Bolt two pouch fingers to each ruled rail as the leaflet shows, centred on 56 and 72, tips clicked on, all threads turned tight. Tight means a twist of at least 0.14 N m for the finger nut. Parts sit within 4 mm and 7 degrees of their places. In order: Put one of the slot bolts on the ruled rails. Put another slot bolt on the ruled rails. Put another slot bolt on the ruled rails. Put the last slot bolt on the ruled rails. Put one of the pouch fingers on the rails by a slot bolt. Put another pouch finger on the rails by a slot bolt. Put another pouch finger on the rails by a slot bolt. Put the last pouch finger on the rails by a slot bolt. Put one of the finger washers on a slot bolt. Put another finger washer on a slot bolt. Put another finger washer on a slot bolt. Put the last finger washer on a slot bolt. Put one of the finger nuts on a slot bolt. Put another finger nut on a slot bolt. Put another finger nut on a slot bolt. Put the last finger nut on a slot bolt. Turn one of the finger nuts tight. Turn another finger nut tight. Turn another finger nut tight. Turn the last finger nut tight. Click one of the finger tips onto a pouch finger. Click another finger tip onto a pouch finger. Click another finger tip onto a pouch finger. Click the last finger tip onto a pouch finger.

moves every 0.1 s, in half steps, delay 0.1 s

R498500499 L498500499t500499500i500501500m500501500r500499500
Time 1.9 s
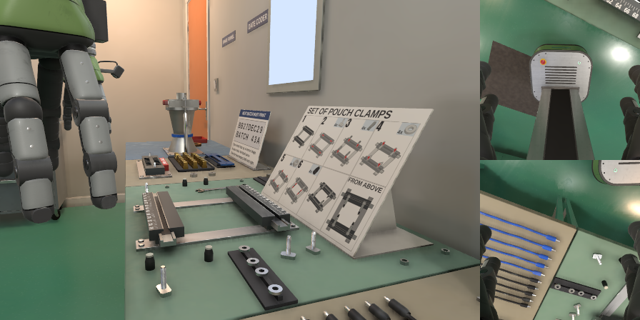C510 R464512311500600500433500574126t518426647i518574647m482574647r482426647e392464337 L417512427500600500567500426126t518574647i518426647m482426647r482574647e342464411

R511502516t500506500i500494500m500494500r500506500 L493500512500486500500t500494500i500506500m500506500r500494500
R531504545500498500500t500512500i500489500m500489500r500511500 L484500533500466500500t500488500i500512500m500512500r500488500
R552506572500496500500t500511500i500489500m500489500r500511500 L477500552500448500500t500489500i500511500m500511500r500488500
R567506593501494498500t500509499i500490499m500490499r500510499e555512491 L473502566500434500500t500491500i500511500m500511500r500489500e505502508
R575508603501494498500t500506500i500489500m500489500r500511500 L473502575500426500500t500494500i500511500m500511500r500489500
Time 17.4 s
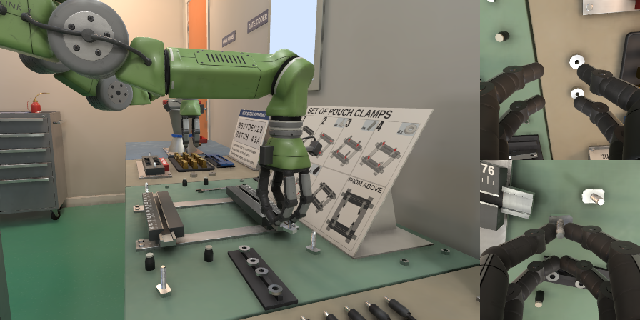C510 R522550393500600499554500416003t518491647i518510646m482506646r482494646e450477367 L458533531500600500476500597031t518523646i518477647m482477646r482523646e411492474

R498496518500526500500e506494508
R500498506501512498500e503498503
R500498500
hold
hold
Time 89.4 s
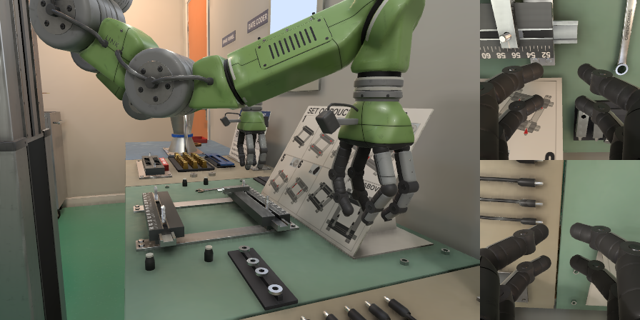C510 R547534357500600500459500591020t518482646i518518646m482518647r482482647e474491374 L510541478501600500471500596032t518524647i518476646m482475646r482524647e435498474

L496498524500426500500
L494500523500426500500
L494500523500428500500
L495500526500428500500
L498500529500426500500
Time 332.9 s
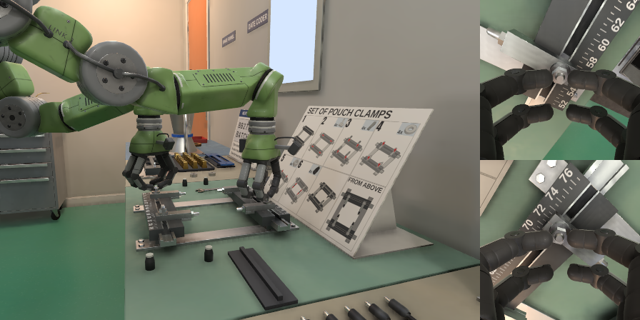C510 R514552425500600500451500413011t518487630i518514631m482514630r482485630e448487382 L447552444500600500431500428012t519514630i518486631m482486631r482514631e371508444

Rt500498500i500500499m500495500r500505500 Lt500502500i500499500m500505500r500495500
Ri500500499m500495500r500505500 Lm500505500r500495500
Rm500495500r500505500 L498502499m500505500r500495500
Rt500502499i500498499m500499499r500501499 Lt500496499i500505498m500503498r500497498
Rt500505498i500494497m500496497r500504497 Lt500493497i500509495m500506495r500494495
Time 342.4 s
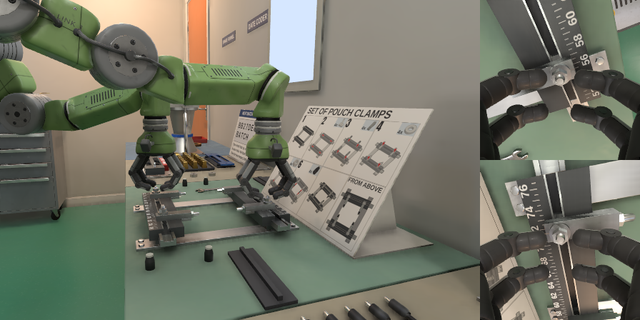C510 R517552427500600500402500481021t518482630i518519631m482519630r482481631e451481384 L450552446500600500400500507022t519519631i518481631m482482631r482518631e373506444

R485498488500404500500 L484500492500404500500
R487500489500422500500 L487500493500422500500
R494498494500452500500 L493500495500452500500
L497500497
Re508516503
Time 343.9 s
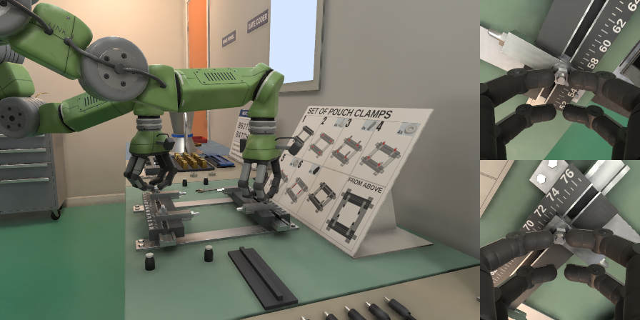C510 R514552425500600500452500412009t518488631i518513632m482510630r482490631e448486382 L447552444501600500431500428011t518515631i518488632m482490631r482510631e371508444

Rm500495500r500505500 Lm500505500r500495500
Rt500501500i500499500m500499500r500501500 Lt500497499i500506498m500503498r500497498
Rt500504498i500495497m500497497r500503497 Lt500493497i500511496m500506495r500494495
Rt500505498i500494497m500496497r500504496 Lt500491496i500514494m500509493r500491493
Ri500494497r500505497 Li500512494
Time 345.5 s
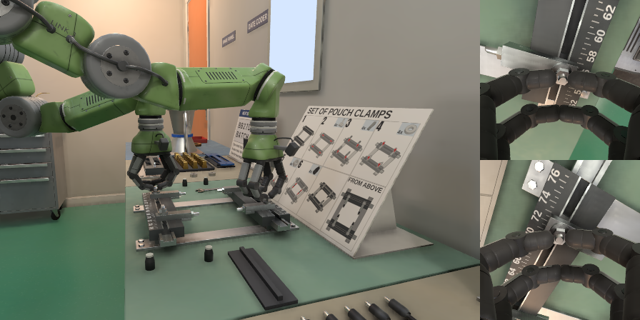C510 R515552426500600500427500432009t518488630i518512631m482506630r482494630e449484383 L448552445501600500412500453009t518514631i518489631m482494629r482506629e372507444

R513500505501610498500 L515502501500610500500
R513500500501612498500 L513502498500612500500
R514500496502612501500 L513502494500612500500
R513500494502610501500 L512502491500610500500
R512500489500610500500 L510502489500610500500
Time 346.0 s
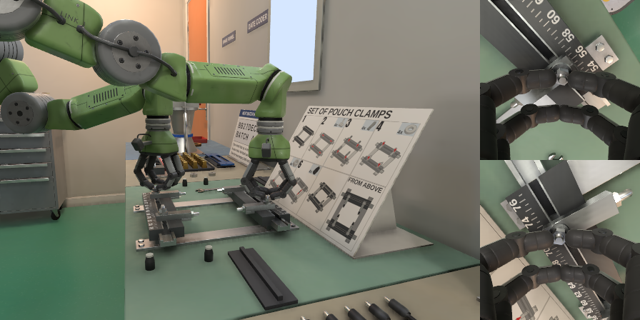C510 R518552427500600500401500515009t518488631i518512631m482506630r482494630e453479385 L452552445500600500408500539009t518514631i518489631m482494629r482506629e376505444

R509500486500612500500 L507502486501612498500
R507500486500612500500 L504502482501612498500
R504500482500610500500 L502502484501612498500
R500500481501610498500e508496496 L500502483500612500500
R497500480500610500500 L495502483500610500500
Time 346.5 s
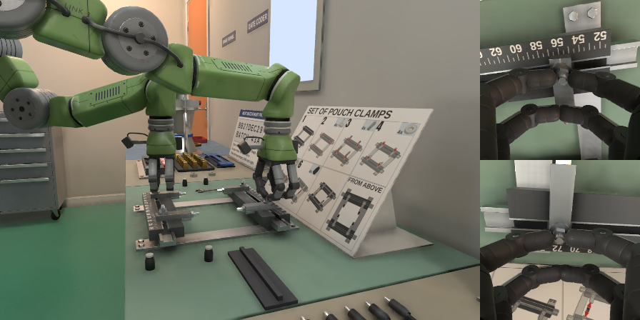C510 R522552424499600500469500595009t518488630i518512631m482506630r482494630e456474384 L455552442500600500494500600009t518514631i518489631m482494629r482506629e377502444

R494500481500612500500 L493502485500610500500
R491500482500612500500 L488502485501610498500
R489500483500612500500 L488502487501612498500
R486500486500610500500 L484502490500612500500
R483500488500610500500 L484502492500612500500
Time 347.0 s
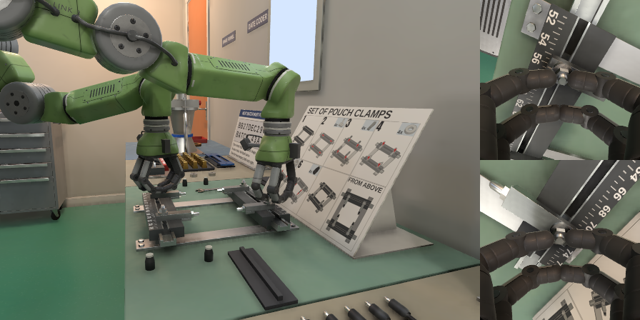C510 R521552420500600500555500583009t518488630i518512631m482506630r482494630e454474381 L453552438500600500574500567009t518514631i518489631m482494629r482506629e375499443

R482500491500610500500 L482502496498610499500
R480500495500612500500e496508499 L481502500498610499500
R481500500500612500500 L482502502500612500500
R480500502500612500500 L483502505500612500500
R482500504500610500500t500507497i500487492 L484502509500610500500
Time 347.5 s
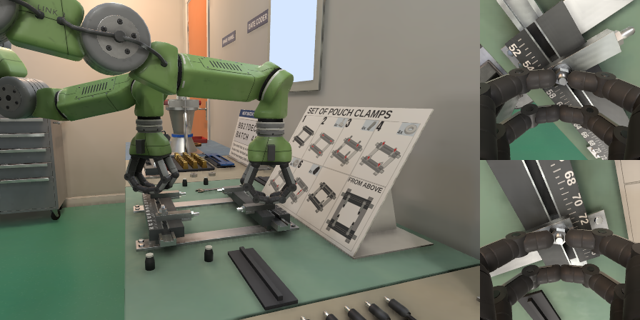C510 R518552418500600500600500498009t518488630i518512631m482506630r482494630e450475380 L449552437500600500596500473009t518514631i518489631m482494629r482506629e371496444

R483500507500610500500e500504506 L487502512500610500500
R486500510500612500500 L489502513500612500500
R487500512500612500500e505504510 L493502514500612500500
R489500513500610500500 L497502516500610500500
R493502514500610500500 L498502516500610500500
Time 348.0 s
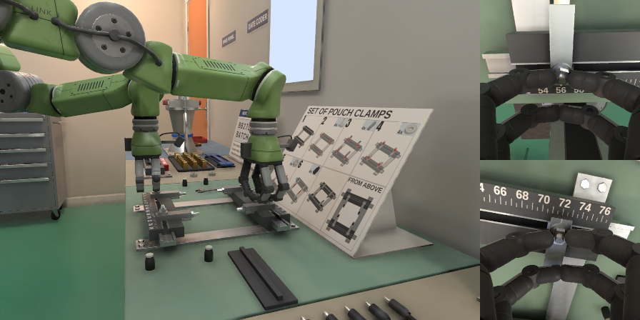C510 R514552421500600500552500415009t518488631i518512631m482506630r482494630e448475380 L446552440500600500529500404009t518514631i518489631m482494629r482506629e368493444

R495502513500598500500e516486514 L500502513500598500500
R497502509500578500500 L501502509500578500500
R496502505500548500500 L500502506500548500500
hold
hold
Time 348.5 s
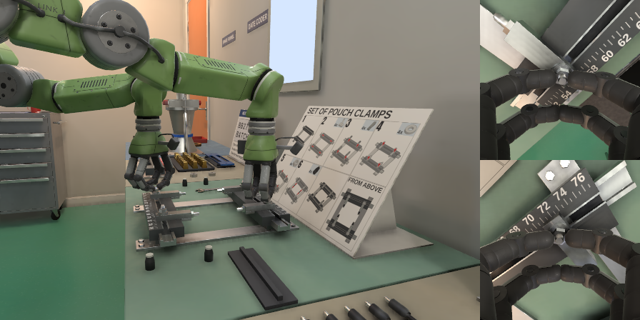C510 R514552424500600500469500405009t518488631i518512631m482506630r482494630e449472382 L447552444500600500446500416009t518514631i518489631m482494629r482506629e368490444

hold
Rt500504498i500492496m500495497r500506497 Lt500496498i500508495m500505497r500495497
Rt500501500i500498500m500499500r500501500 Lt500499500i500502500m500501500r500499500
R496502499t500499500i500501500m500501500r500499500 Lt500501500i500499500m500499500r500501500
Rt500498500i500502500m500502500r500498500 Lt500502500i500498500m500498500r500502500
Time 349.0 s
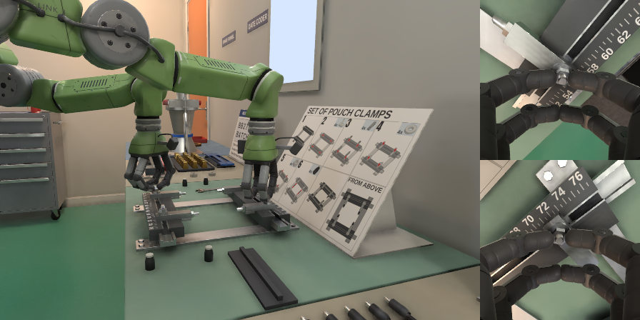C510 R514552424500600500467500406009t518488631i518512631m482507630r482494630e449472382 L447552444500600500444500417009t518514631i518489631m482494630r482506630e368490444

R497500497500500500500t500497500i500503500m500502500r500498500 Lt500503500i500498500m500498500r500502500
Rt500497500i500503500m500503500r500497500 Lt500503500i500497500m500497500r500503500
Rt500493500i500507500m500510500r500490500 Lt500506500i500493500m500490500r500510500
Rt500496500i500504499r500490500 Lt500503499
Lt500501500i500496500
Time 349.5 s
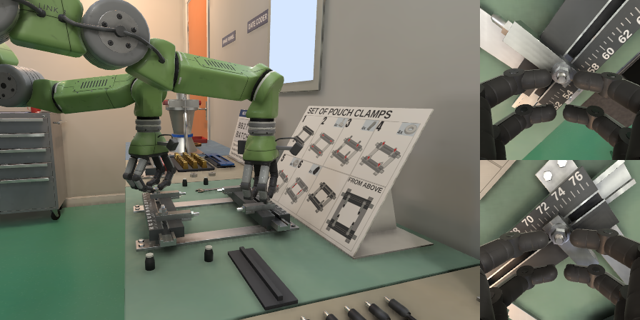C510 R514552424500600500467500406017t518483631i518516631m482511630r482489630e449472382 L446553444500600500445500417018t518518631i518485631m482489630r482511630e368490444

Lm500496501r500504501
R496500499
Lt501499500
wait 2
R497498497500490500500 L497500497500490500500
R496498492500466500500 L496500494500466500500
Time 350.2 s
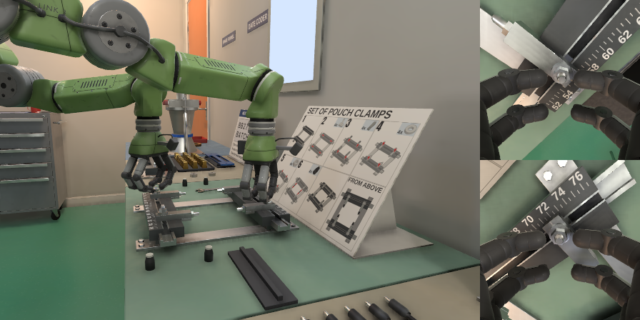C510 R514552424500600500467500405022t518481631i518519630m482518630r482482630e449472382 L447553444500600500445500417022t519519631i518481631m482482631r482519631e368490444

R496500488500438500500 L495500490500438500500
R495500483500412500500 L495500485500412500500
R498500482500396500500 L496500482500396500500e509506499
R502498482500390500500 L498500482500390500500
R503500484500388500500 L502500484500390500500
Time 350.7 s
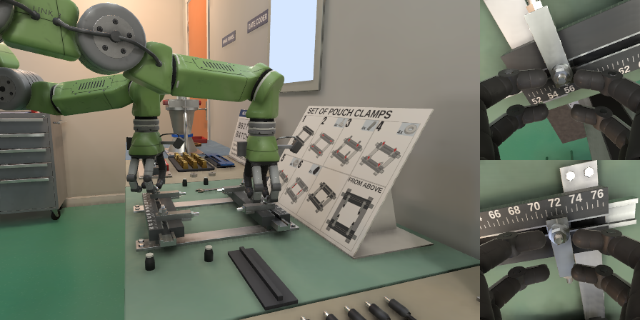C510 R513552422500600500517500402022t518481631i518519630m482518630r482482630e448475381 L446552442500600500492500400022t519519631i518481631m482482631r482519631e367492444

R507500486500388500500e515514499 L505500485500390500500e515510499
R510500489500388500500e514506503 L507502486500388500500e522514497
R512498491500390500500 L511500487500388500500
R513498494500390500500 L512500489500390500500
R514498496500390500500 L515500495500390500500
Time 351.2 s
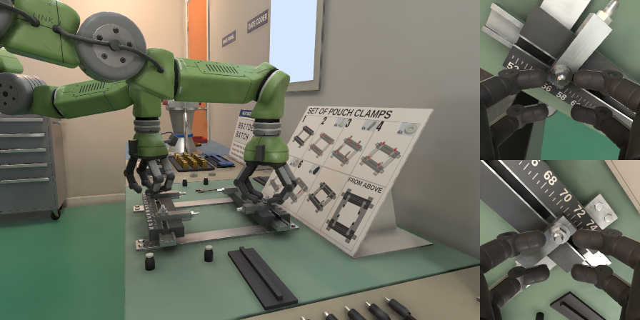C510 R516552419500600500596500471022t518481631i518519630m482518630r482482630e449478379 L448553438500600500586500448022t519519631i518481631m482482631r482519631e370495444

R513500500500388500500 L513502498500388500500
R513500505500388500500 L515500501500388500500
R512498508500390500500 L513500505500390500500
R507498511500390500500 L513500507500390500500
R504498512500388500500 L511500510500388500500
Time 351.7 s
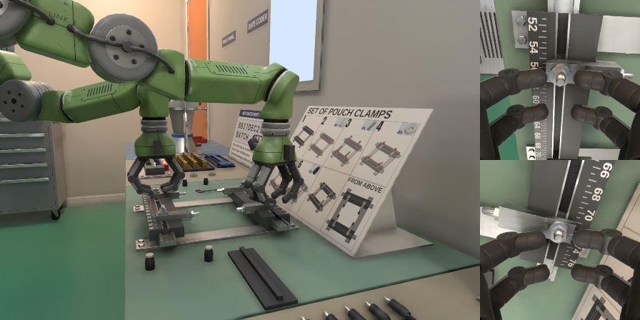C510 R521552419500600500576500565022t518481631i518519630m482518630r482482630e453478381 L452553437500600500590500544022t519519631i518481631m482482631r482519631e375499443

R502500513500388500500 L508500513500388500500
R499498515501388498500 L505500515500390500500
R495498515500390500500 L501500515500390500500
R493498514500390500500 L498500516500390500500
R491498514500390500500 L495500515500390500500
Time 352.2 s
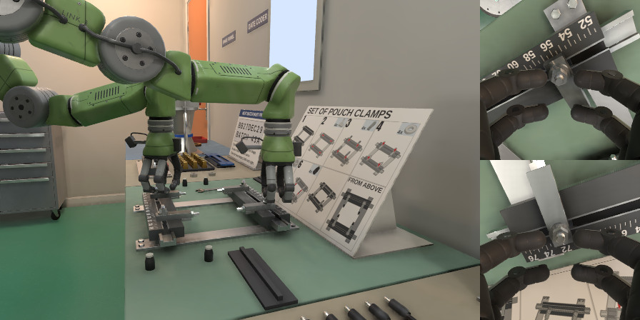C510 R522552423500600500485500599022t518481631i518519630m482518630r482482630e455478384 L455553441500600500511500599022t519519631i518481631m482482631r482519631e377502444

R485500512500388500500 L493502514500388500500
R483498511500388500500 L489500513500388500500e504502501
R481500506500390500500 L485500512500390500500
R482498502501390498500e495516502 L484500509500390500500e504500501
R479500499500390500500 L483502505500390500500
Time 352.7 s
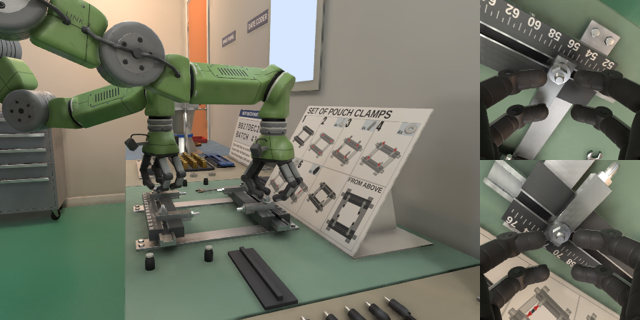C510 R520552427500600500409500540022t518481631i518519630m482518630r482482630e454480385 L453552445500600500422500562022t519519631i518481631m482482631r482519631e376504444

R478498496500388500500 L482500502500388500500
R480498495500388500500 L481500500500388500500
R482500491500390500500 L482500496500388500500
R484498490500396500500 L483500494500396500500
R487500489500412500500 L486500493500412500500
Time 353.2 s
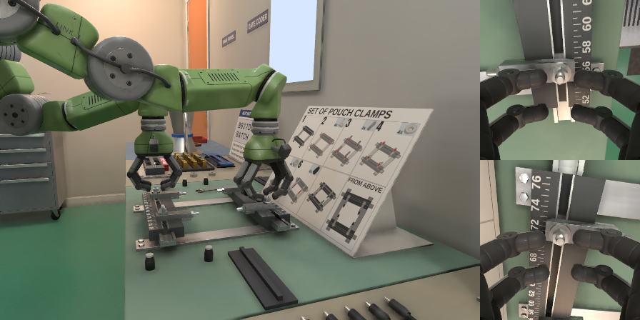C510 R516552427500600500412500453022t518481631i518519630m482518630r482482630e450486383 L449553446500600500403500477022t519519631i518481631m482482631r482519631e372507444

R491500490500436500500 L489500494500438500500
R494500494500468500500 L495500496500468500500
hold
hold
Rt500503499i500499500m500499500r500501500 Lt500498500i500502500m500502500r500498500
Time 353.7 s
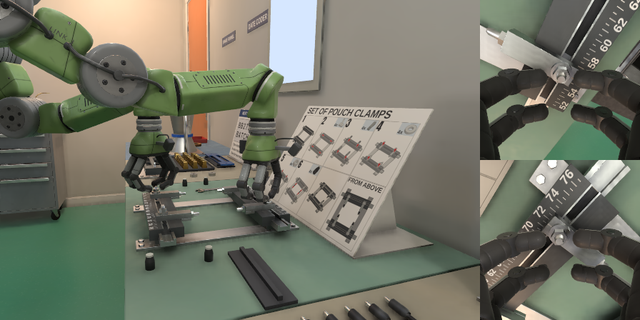C510 R514552425500600500452500412022t518481631i518519630m482518630r482482630e448488382 L447553445500600500431500427022t519519631i518481631m482482631r482519631e370508444

Rt500506499i500495500m500496500r500505500 Lt500495500i500506500m500505500r500495500
R496498499t500506500 Lm500505500r500495500
Ri500495500m500496500r500505500 Lt500496500i500506499m500505500r500495500
Rt500502500i500495500m500496500r500505500 Lt500497500i500506499m500505500r500495500
Rt500503500i500495500m500496500r500505500 Lt500502500i500501500m500505500r500495500
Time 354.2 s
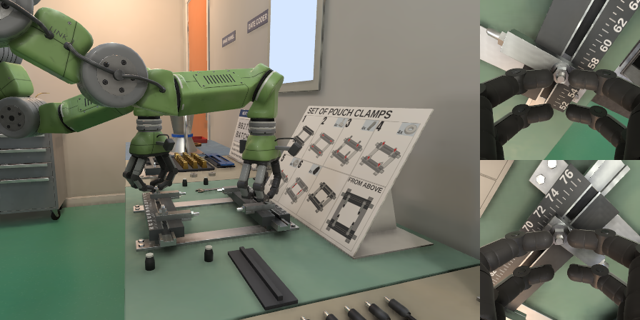C510 R514552425500600500451500413011t518487631i518514630m482514630r482487630e448488382 L447553445500600500431500428011t519514631i518487631m482487631r482513631e370508444

Rt500498500i500495500m500496500r500505500 Lm500505500r500495500
Ri500500499m500496501r500505500 Lm500505500r500495500
Ri500501499m500496500r500505500 Lm500505500r500495500
Rm500495500 Lt500497499i500504498m500502498r500498498
Rt500502499i500498499m500499499r500501499 Lt500494498i500508496m500505496r500495496
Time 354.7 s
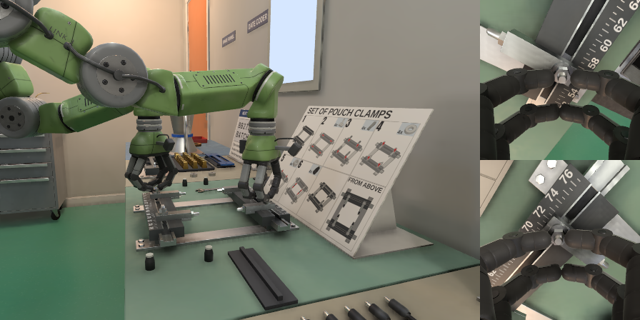C510 R514552425500600500451500413011t518485631i518512630m482508631r482494631e448488382 L447553445500600500431500428013t519516631i518487631m482493631r482507631e370508444

Rt500505498i500493498m500495497r500504497 Lt500492496i500511494m500509493r500491493
Rt500505501i500497501m500496500r500502500
Rt500502500i500499499m500498499r500502499 Lt499492496i500512494m500509495r500491495
Rt501504498i500494496m500495497r500506497
Rt501506495i500490493m500491493r500510493
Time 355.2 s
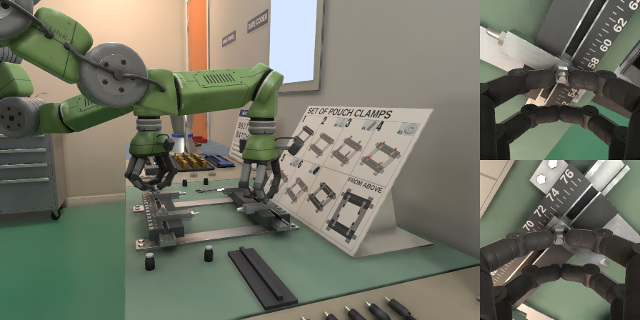C510 R514552425500600500451500413009t518487631i518513631m482507631r482494631e448488382 L447552445501600500431500428009t518514630i518489631m482494629r482506629e370508444

Ri500489493r500510493
Rt500508496i500488493m500490494r500511494
hold
hold
L498500499500502500500
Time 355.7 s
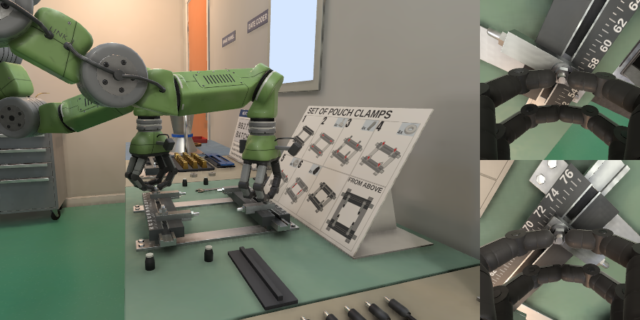C510 R514552425500600500451500413009t519488631i518512631m482507630r482495630e448488382 L447552445501600500431500428009t518513631i518489631m482494629r482506629e371508444

R497500501500520500500 L500500500500522500500
R501500504500548500500 L503500503500548500500
R504500508500578500500 L509502505500576500500
R507500509500598500500 L511502504500598500500
R513500507500608500500 L514502503502608501500
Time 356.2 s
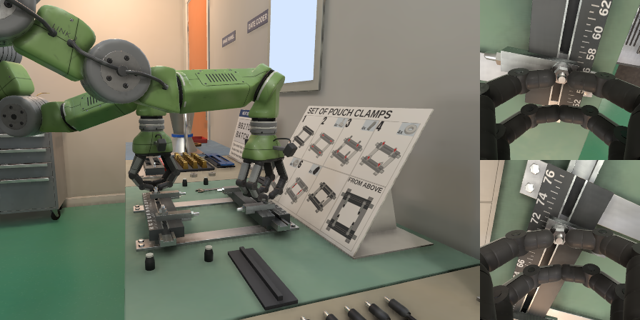C510 R515552426500600500427500432009t519488631i518513631m482507630r482495630e449486383 L448552445500600500412500453009t518513631i518488631m482494629r482506629e372507444

R513500505502610501500 L515502501502610501500
R513500500502610501500 L514502496500610500500
R514500496500610500500e525480509 L513502494500612500500
R513500494500610500500 L512502491500612500500
R512500489500612500500 L508502488500610500500
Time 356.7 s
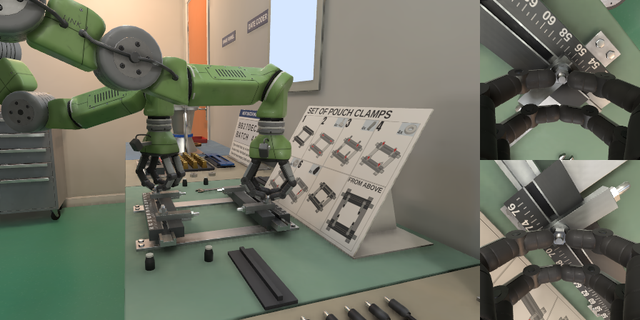C510 R519552427500600500406500533009t519488631i518513631m482507630r482495630e453481385 L453552445500600500417500556009t518513631i518488631m482494629r482506629e376505444

R509500486500612500500 L507500486500610500500
R508500484500610500500 L503500484501610498500t501493496i499512493
R504500482501610498500 L502502484501612498500i499512493
R502500482501610498500i501488494 L498502482500612500500i499512493
R498500480500610500500i501488494e508494494 L493502483500610500500i498512493
